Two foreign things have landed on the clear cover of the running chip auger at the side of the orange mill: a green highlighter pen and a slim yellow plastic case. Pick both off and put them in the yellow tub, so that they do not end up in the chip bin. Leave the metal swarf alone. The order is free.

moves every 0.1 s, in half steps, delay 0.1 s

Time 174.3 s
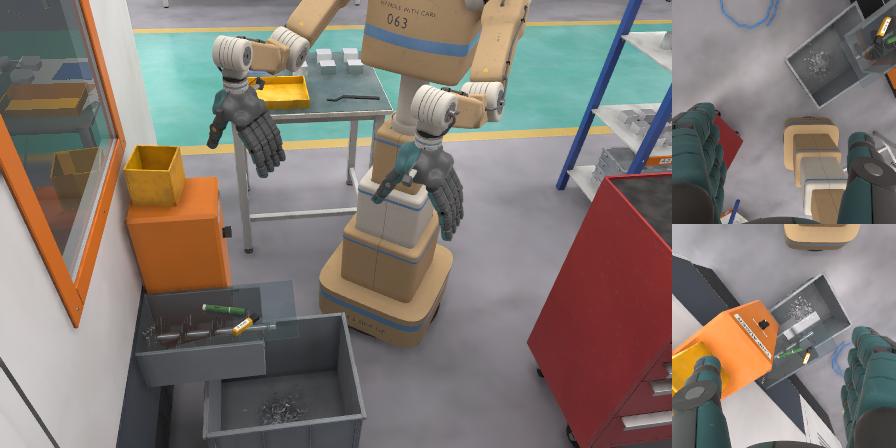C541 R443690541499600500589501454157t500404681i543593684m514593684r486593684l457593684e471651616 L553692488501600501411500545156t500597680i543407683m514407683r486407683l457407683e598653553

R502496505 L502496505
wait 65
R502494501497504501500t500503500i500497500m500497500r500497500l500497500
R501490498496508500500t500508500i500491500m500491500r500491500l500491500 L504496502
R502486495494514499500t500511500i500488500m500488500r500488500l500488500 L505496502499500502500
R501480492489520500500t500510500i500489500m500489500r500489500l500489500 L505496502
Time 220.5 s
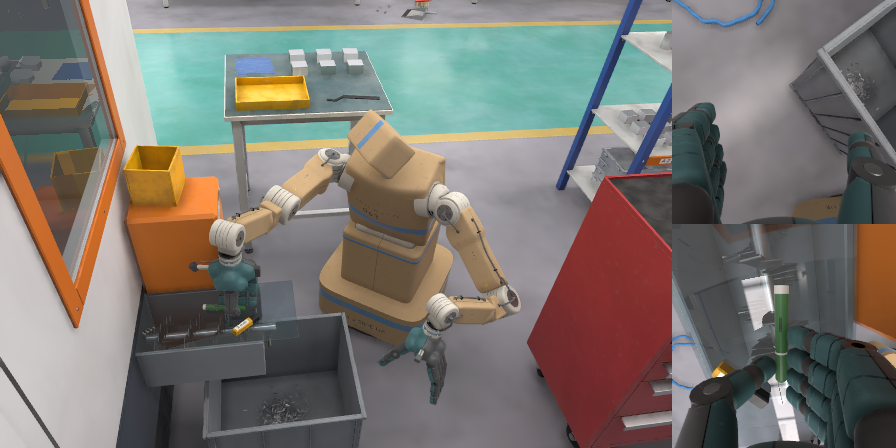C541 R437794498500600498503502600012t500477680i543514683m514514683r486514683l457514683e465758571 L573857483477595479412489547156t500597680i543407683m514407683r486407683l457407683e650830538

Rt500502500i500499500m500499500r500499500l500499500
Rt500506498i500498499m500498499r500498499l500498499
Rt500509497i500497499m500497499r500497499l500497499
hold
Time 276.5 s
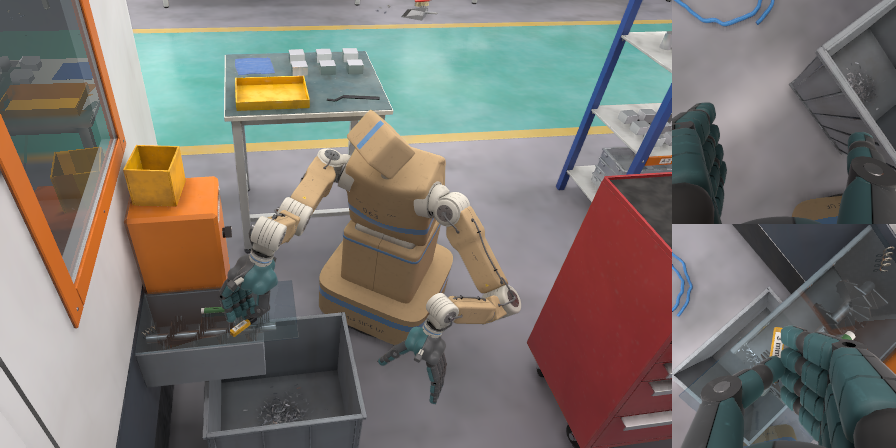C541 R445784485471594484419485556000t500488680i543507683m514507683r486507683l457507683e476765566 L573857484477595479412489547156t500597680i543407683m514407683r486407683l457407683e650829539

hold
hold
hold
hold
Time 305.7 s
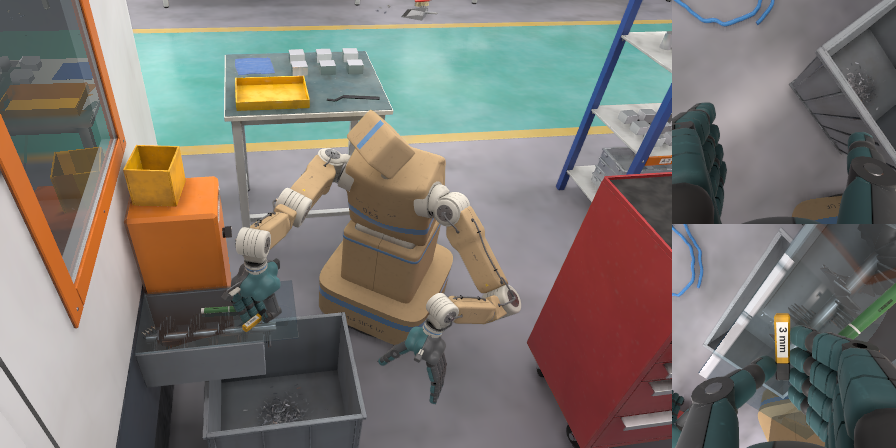C541 R456793491501600498426502568015t500476681i543517684m514517684r486517684l457517684e475757568 L573857484477595479412489547156t500597680i543407683m514407683r486407683l457407683e650829539

hold
hold
hold
hold
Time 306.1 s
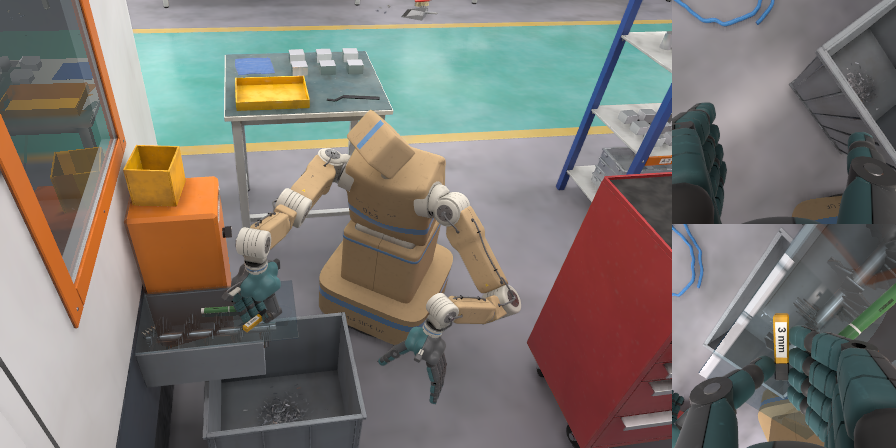C541 R456793491501600498426502568015t500475681i543516684m514516684r486516684l457516684e475757568 L573857484477595479412489547156t500597680i543407683m514407683r486407683l457407683e650829539

hold
Rt500504498i500498499m500498499r500498499l500498499
Rt500508498i500496499m500496499r500496499l500496499
Rt500511496i500495498m500495498r500495498l500495498
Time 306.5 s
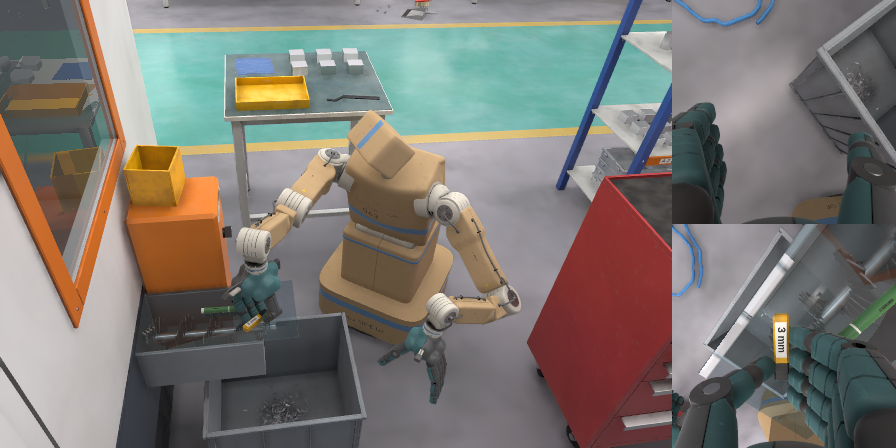C541 R456793491501600498426502567015t500476681i543516684m514516684r486516684l457516684e475757568 L573857484477595479412489546156t500597680i543407683m514407683r486407683l457407683e650830539

hold
hold
hold
hold
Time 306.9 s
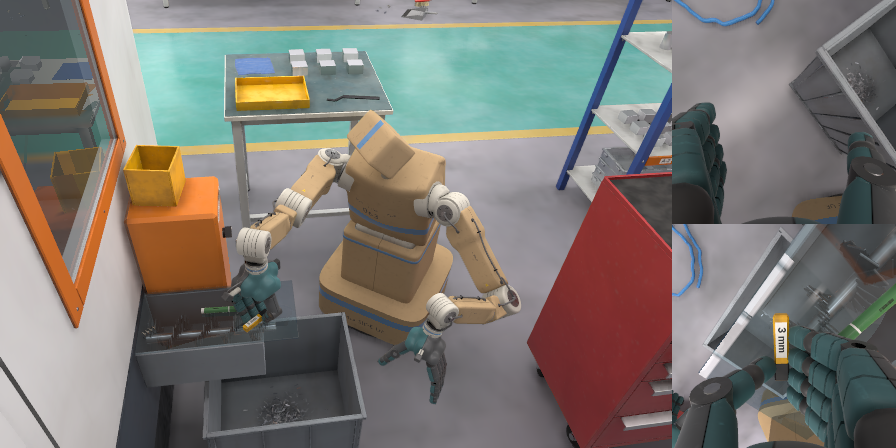C541 R456794491501600498426502568013t500477680i543515684m514515684r486515684l457515684e475757568 L573857484477595479412489546156t500597680i543407683m514407683r486407683l457407683e650830539

hold
hold
hold
hold
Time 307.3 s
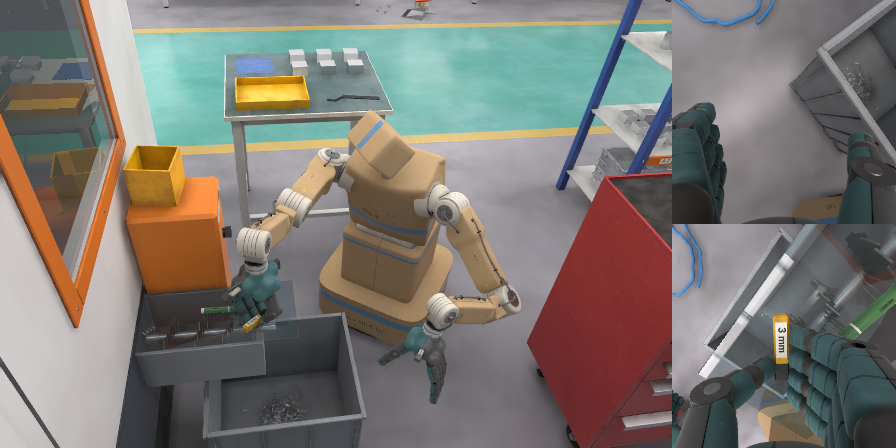C541 R456794491501600498426502568013t500477680i543515684m514515684r486515684l457515684e475757568 L573857484477595479412489547156t500597680i543407683m514407683r486407683l457407683e650830539

hold
hold
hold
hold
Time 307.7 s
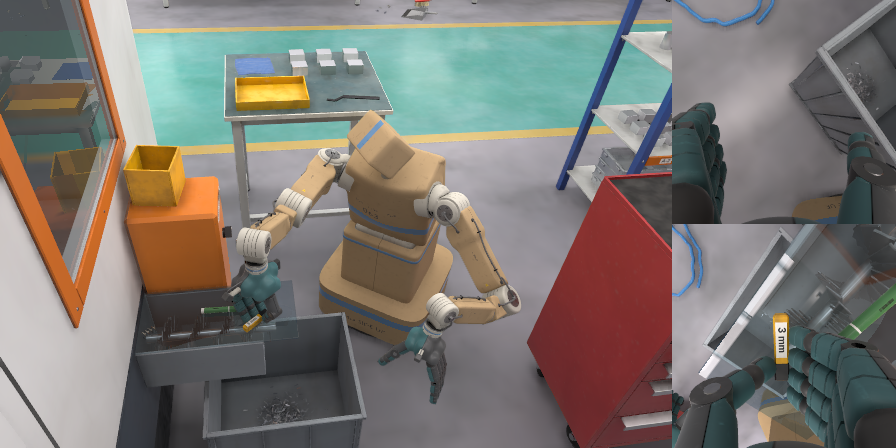C541 R456794491501600498426502568013t500477680i543515684m514515684r486515684l457515684e475757568 L573857484477595479412489546156t500597680i543407683m514407683r486407683l457407683e650830539

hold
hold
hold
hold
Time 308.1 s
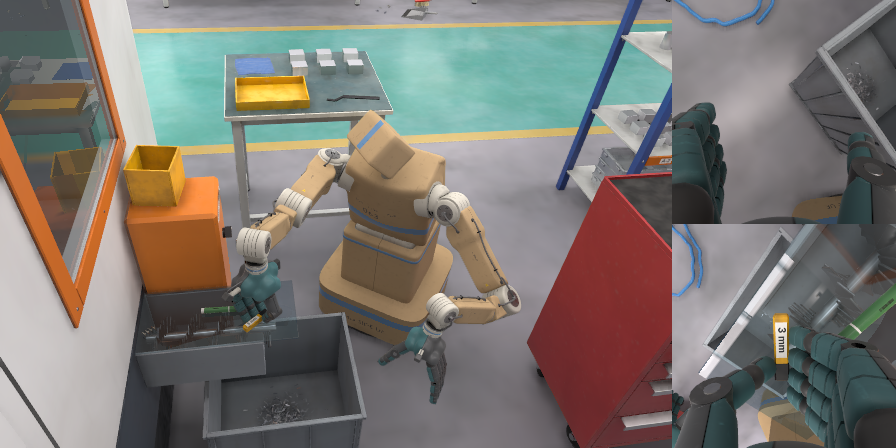C541 R456794491501600498426502568013t500477680i543515684m514515684r486515684l457515684e475757568 L573857484477595479412489546156t500597680i543407683m514407683r486407683l457407683e650830539

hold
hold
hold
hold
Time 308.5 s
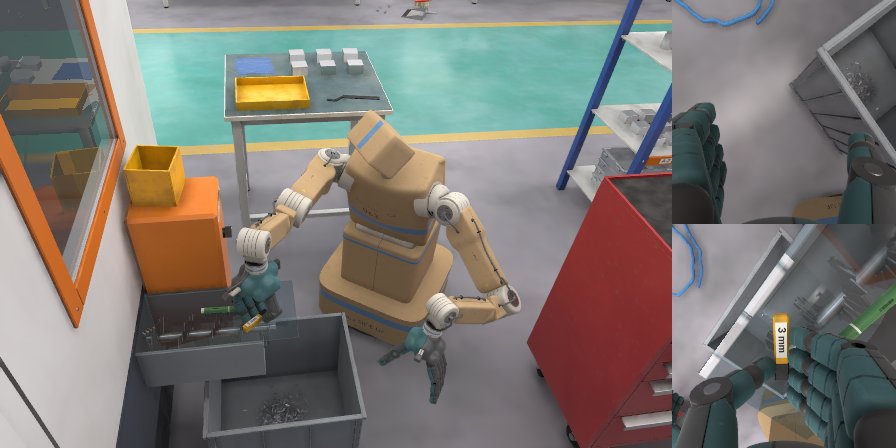C541 R456794491501600498426502568013t500477680i543515684m514515684r486515684l457515684e475757568 L573857484477595479412489546156t500597680i543407683m514407683r486407683l457407683e650830539

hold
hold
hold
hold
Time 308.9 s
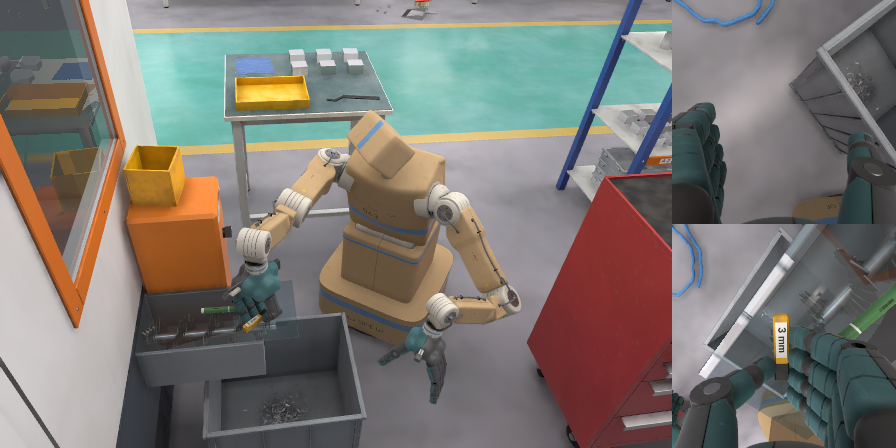C541 R456794491501600498426502568013t500477680i543515684m514515684r486515684l457515684e475757568 L573857484477595479412489547156t500597680i543407683m514407683r486407683l457407683e650829539

R501498512
R501496512
R501494512
R503490512
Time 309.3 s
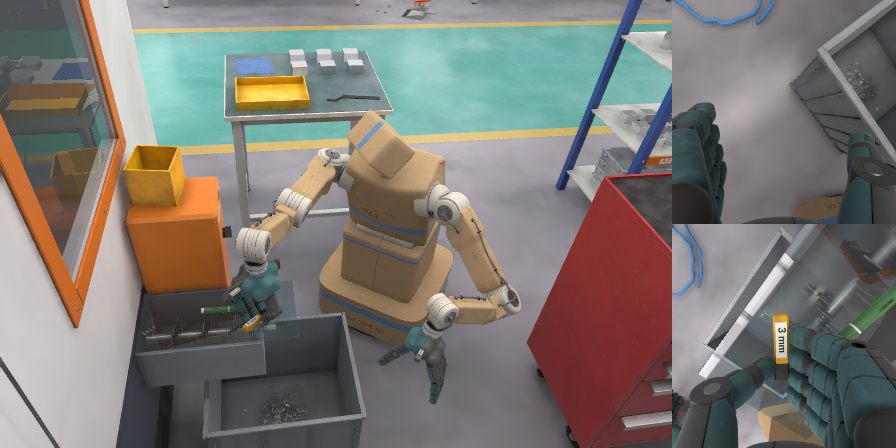C541 R456793491501600499426502568013t500477680i543515684m514515684r486515684l457515684e475756568 L573857484477595479412489546156t500597680i543407683m514407683r486407683l457407683e650829539

R503488512
R503490512
R503490512497500501500
R503494512
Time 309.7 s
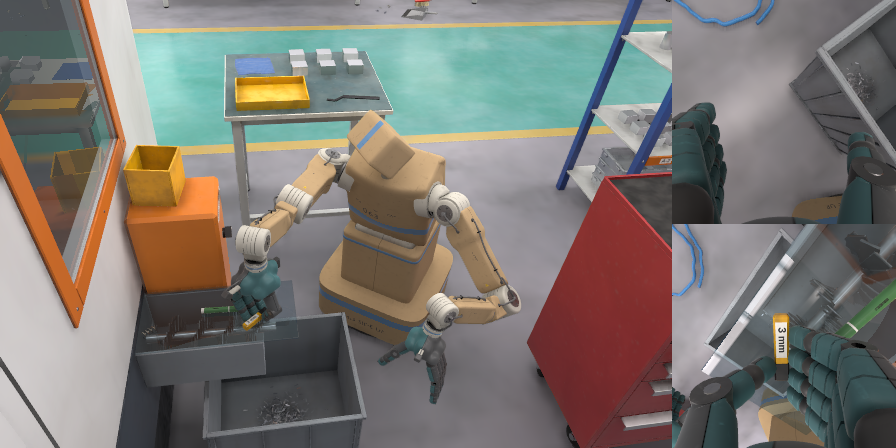C541 R456791491501600498426502568013t500477680i543515684m514515684r486515684l457515684e475755568 L573857484477595479412489547156t500597680i543407683m514407683r486407683l457407683e650829539

R503498512
hold
hold
hold
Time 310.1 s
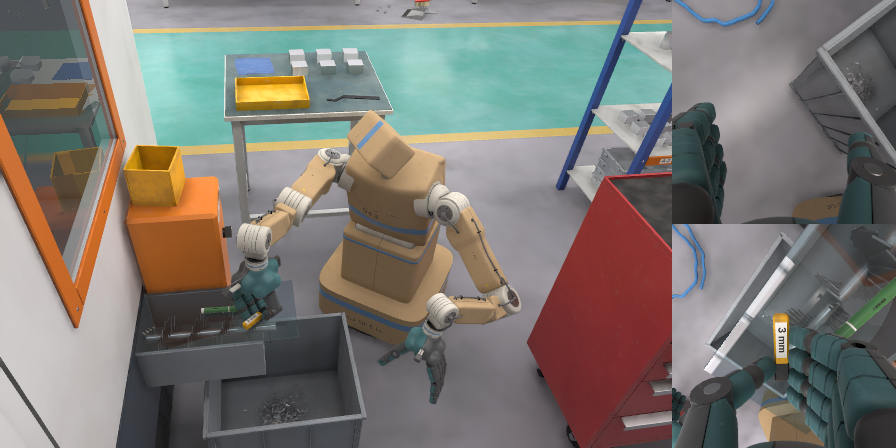C541 R456791491501600497426502568013t500477680i543515684m514515684r486515684l457515684e475756568 L573857484477595479412489546156t500597680i543407683m514407683r486407683l457407683e650829539

hold
hold
hold
hold
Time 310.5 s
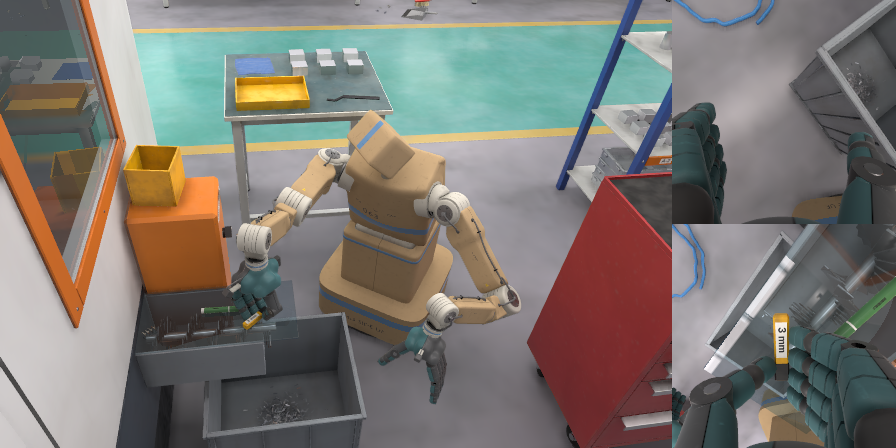C541 R456791491501600497426502568013t500477680i543515684m514515684r486515684l457515684e475756568 L573857484477595479412489547156t500597680i543407683m514407683r486407683l457407683e650829539

hold
hold
hold
hold
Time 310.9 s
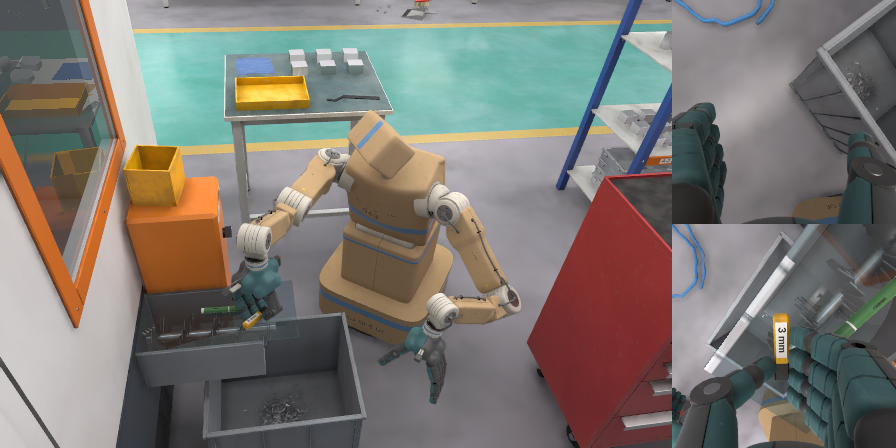C541 R456791491501600497426502568013t500477680i543515684m514515684r486515684l457515684e475756568 L573857484477595479412489547156t500597680i543407683m514407683r486407683l457407683e650829539

Rt500509497i500495498m500495498r500495498
hold
hold
hold
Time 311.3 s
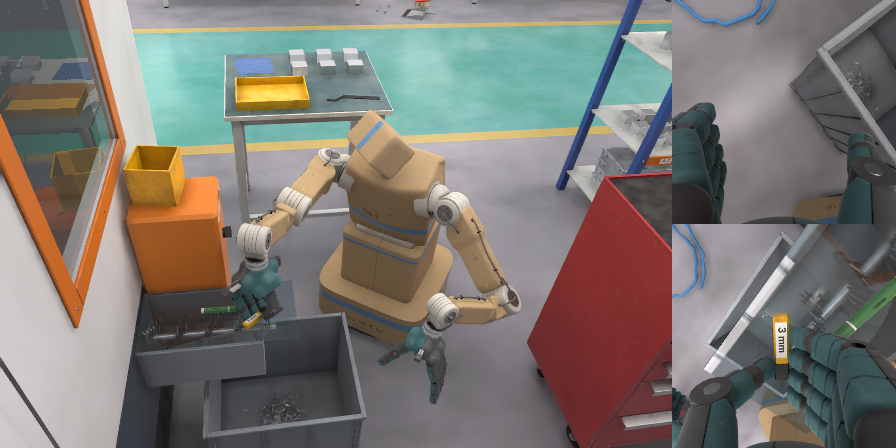C541 R456791491501600497426502568013t500477680i543515684m514515684r486515684l457515684e475756568 L573857484477595479412489547156t500597680i543407683m514407683r486407683l457407683e650829539

hold
hold
hold
hold
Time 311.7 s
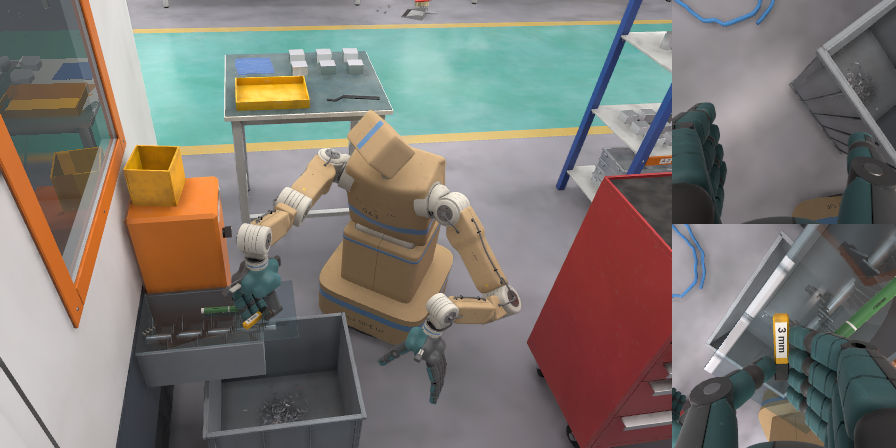C541 R456791491501600497426502568013t500477680i543515684m514515684r486515684l457515684e475756568 L573857484477595479412489547156t500597680i543407683m514407683r486407683l457407683e650829539

hold
hold
hold
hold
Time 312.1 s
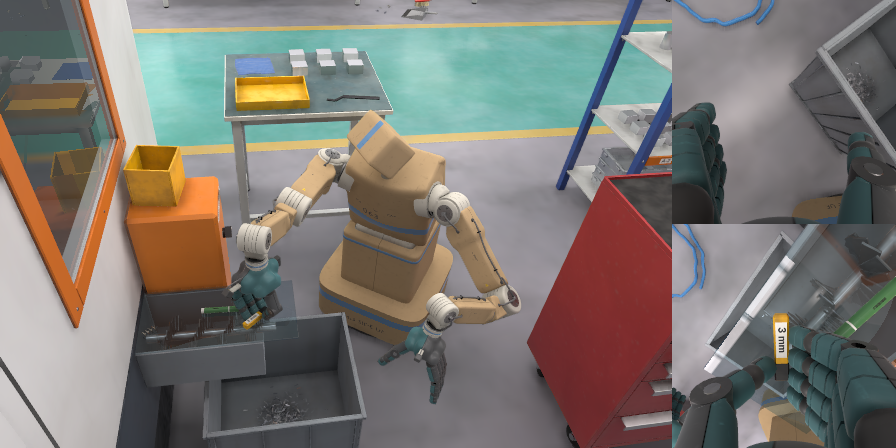C541 R456791491501600497426502568013t500477680i543515684m514515684r486515684l457515684e475756568 L573857484477595479412489547156t500597680i543407683m514407683r486407683l457407683e650829539

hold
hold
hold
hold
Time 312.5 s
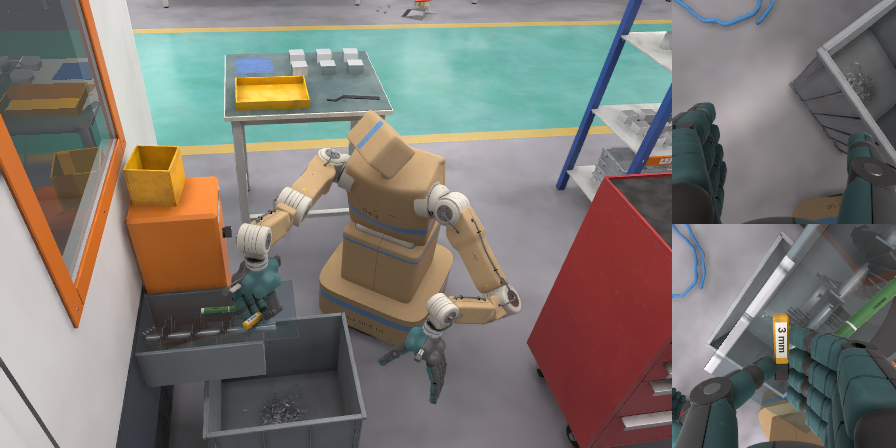C541 R456791491501600497426502568013t500477680i543515684m514515684r486515684l457515684e475756568 L573857484477595479412489547156t500597680i543407683m514407683r486407683l457407683e650829539

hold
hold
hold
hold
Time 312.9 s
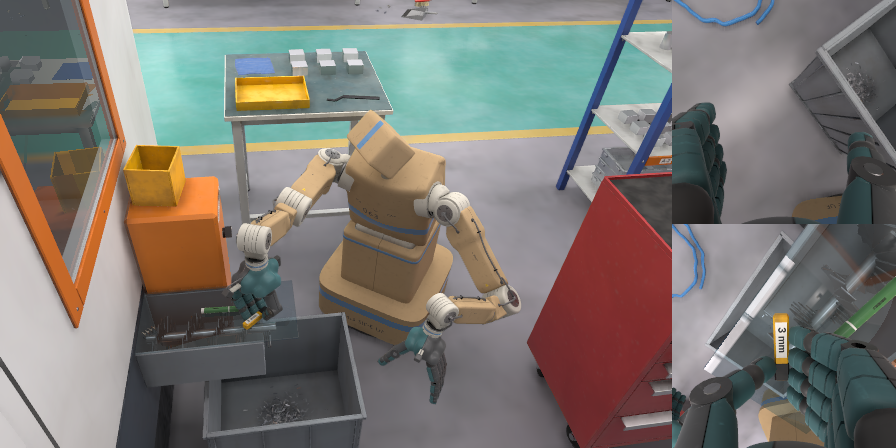C541 R456791491501600497426502568013t500477680i543515684m514515684r486515684l457515684e475756568 L573857484477595479412489547156t500597680i543407683m514407683r486407683l457407683e650829539

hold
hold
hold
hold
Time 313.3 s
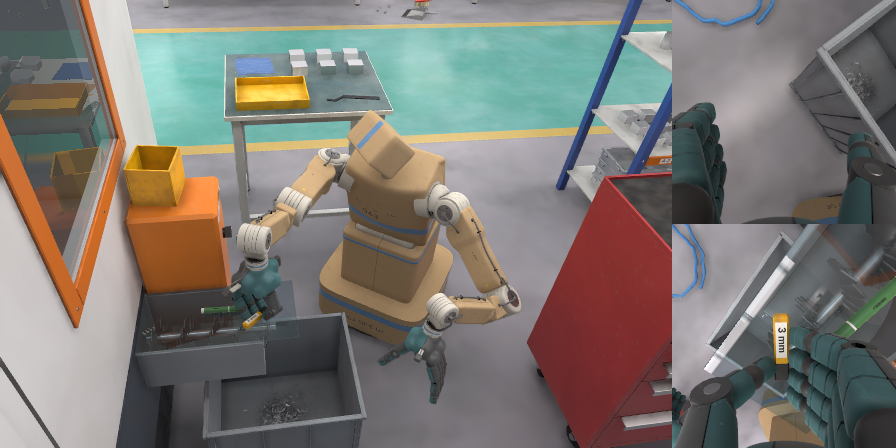C541 R456791491501600497426502568013t500477680i543515684m514515684r486515684l457515684e475756568 L573857484477595479412489547156t500597680i543407683m514407683r486407683l457407683e650829539

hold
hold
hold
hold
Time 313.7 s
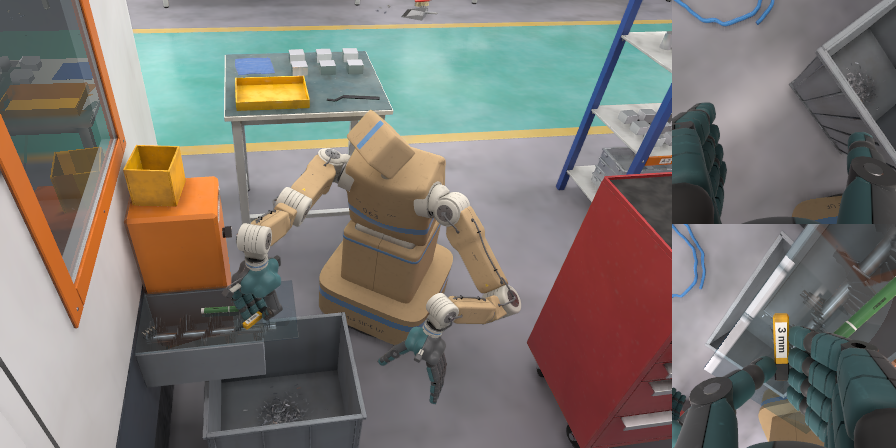C541 R456791491501600497426502568013t500477680i543515684m514515684r486515684l457515684e475756568 L573857484477595479412489547156t500597680i543407683m514407683r486407683l457407683e650829539

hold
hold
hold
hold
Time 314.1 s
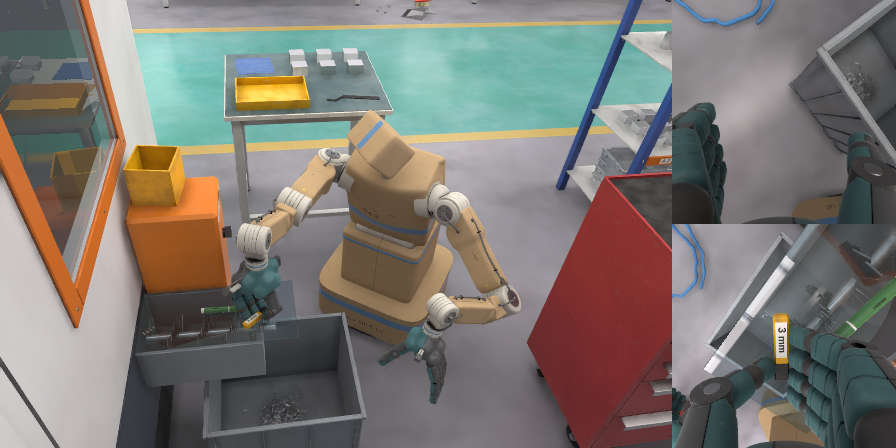C541 R456791491501600497426502568013t500477680i543515684m514515684r486515684l457515684e475756568 L573857484477595479412489547156t500597680i543407683m514407683r486407683l457407683e650829539

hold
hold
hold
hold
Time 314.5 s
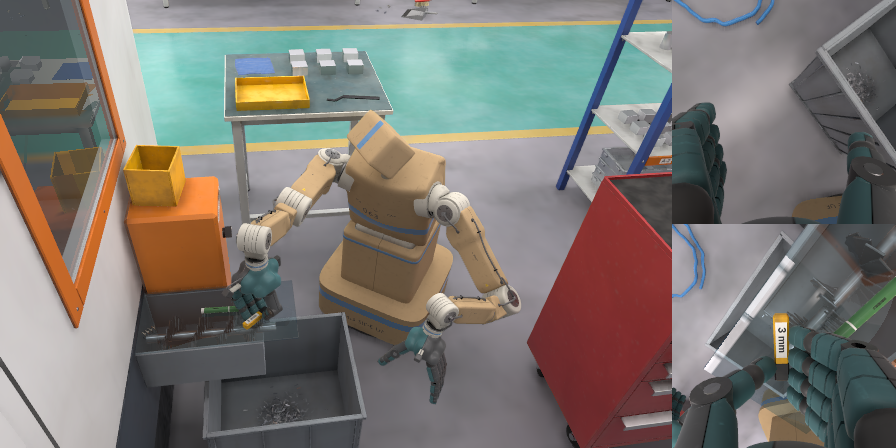C541 R456791491501600497426502568013t500477680i543515684m514515684r486515684l457515684e475756568 L573857484477595479412489547156t500597680i543407683m514407683r486407683l457407683e650829539

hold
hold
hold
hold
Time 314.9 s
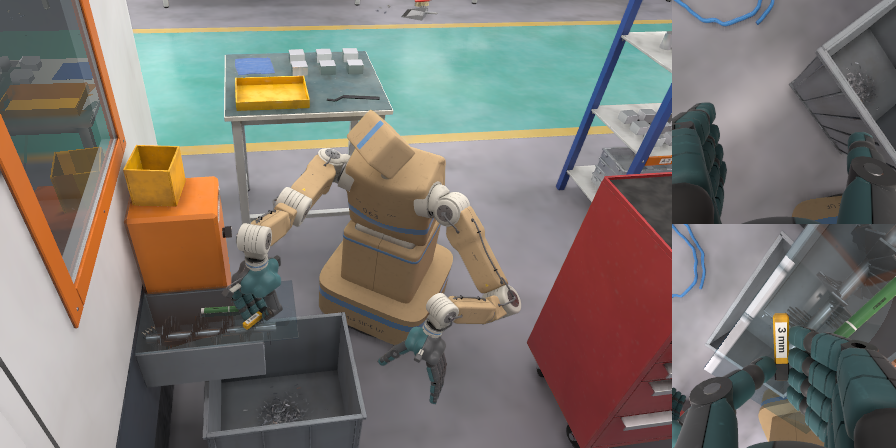C541 R456791491501600497426502568013t500477680i543515684m514515684r486515684l457515684e475756568 L573857484477595479412489547156t500597680i543407683m514407683r486407683l457407683e650829539

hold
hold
Rt500508498
hold
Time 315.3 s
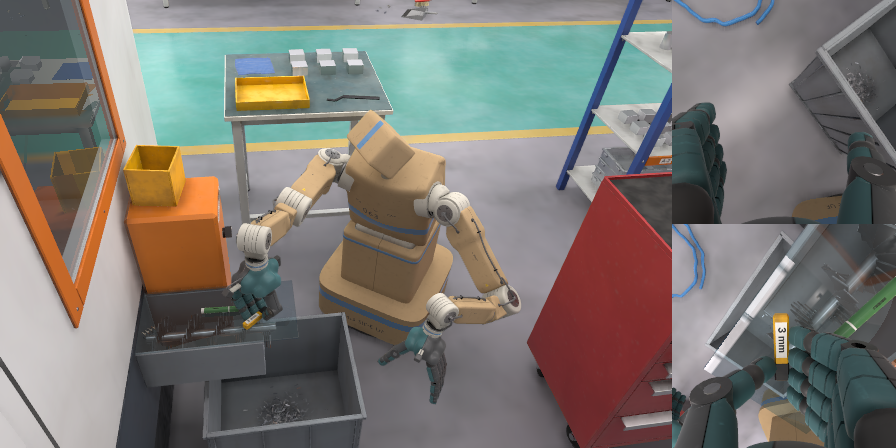C541 R456791491501600497426502568013t500477680i543515684m514515684r486515684l457515684e475756568 L573857484477595479412489547156t500597680i543407683m514407683r486407683l457407683e650829539

hold
hold
hold
hold
